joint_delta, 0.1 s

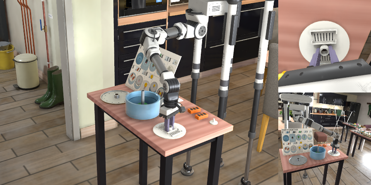R joints -10 94 -114 79 -82 67 -27, 640 430 816, 1 0 -100, 91 41 1, 27. Torso joints 682. Base. Camera 1495 1881 1763, -39 -82 -41, -91 42 1

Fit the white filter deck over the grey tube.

R506519510513512512534473 B500500500
